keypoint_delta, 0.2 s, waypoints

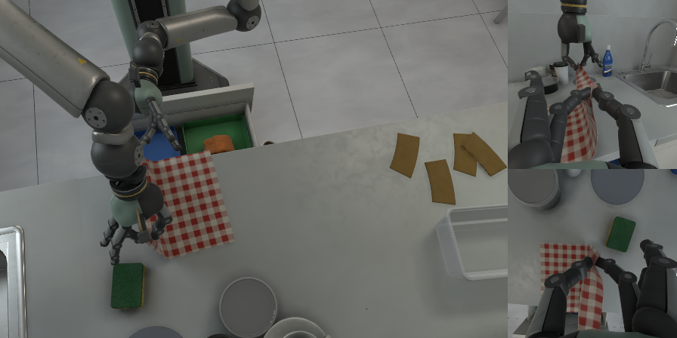R -145 824 178, 10 93 -34, -92 -5 -40, 0, tips 0 -8 146, 23 77 145, 0 8 148, -23 87 142. L -196 829 380, -2 -5 -100, -99 11 1, 0, tips 0 9 146, 23 -83 143, 0 -7 148, -23 -87 141. Base. Camera 1786, 7 93 36, 100 -7 0

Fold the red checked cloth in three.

R534491511510498498503498492t500515493i500501500m500476488r500503498 L532501507498487502498487502t500483492i500495496m500525487r500498498 B500500500
